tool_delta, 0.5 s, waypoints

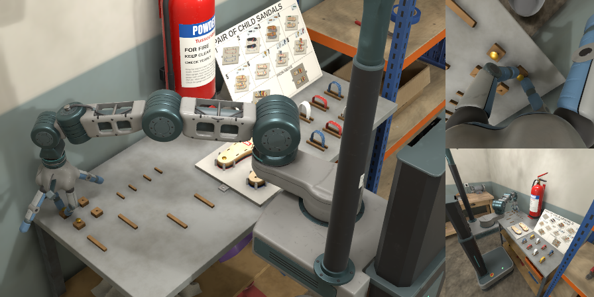R -420 1233 1255, 0 100 0, -74 0 67, 11, tips 0 -15 158, 124 0 138, 0 16 158, -124 0 138. Base. Camera 1263, 0 63 77, 100 0 0

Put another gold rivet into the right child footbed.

R500500484500500500489t500503499i493500506m500495498r507500506 B500500500
